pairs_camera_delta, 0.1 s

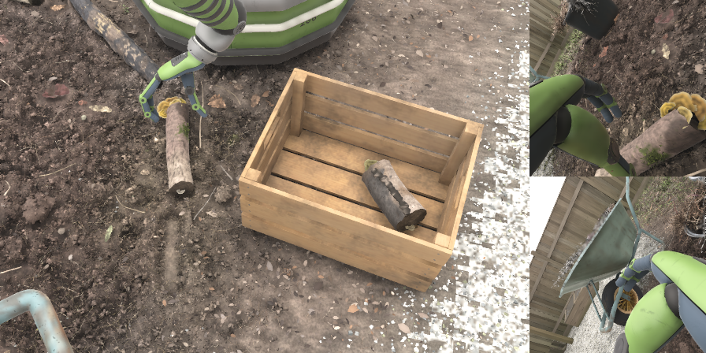R -629 -464 946, 68 62 -39, -72 65 -24, 118, tips 15 -28 141, 23 110 144, 6 110 144. L -190 -141 1246, -3 81 59, 99 -7 15, 92, tips 15 13 143, 23 -94 144, 6 -94 144. Camera 1096, 0 -52 -85

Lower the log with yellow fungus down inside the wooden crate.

R: position x=+0 y=+0 z=+0 | L: position x=+0 y=+11 z=+7 rotation rx=+0.1 ry=-0.1 rz=+0.0 thumb thumb_x=+0 thumb_y=+0 thumb_z=+1 index index_x=+0 index_y=-1 index_z=+0 middle middle_x=+0 middle_y=+1 middle_z=+0
